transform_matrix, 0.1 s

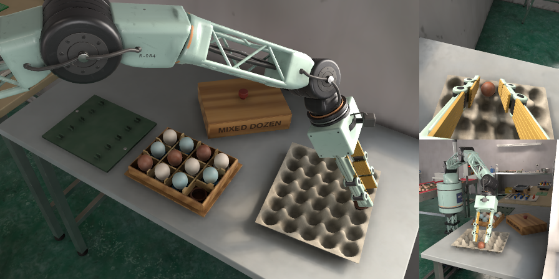R 848 -914 69, 7 -55 -83, -99 -11 0, 50. Base. Camera 129 -903 876, 59 36 -72, 53 -85 1
matrix: 0.089 -0.994 0.066 0.848 -0.825 -0.111 -0.554 -0.914 0.558 -0.005 -0.830 0.069; gripper: 0.050
base: 0.000 0.000 0.000

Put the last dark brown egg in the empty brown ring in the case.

matrix: 0.089 -0.994 0.067 0.848 -0.824 -0.111 -0.555 -0.914 0.559 -0.005 -0.829 0.055
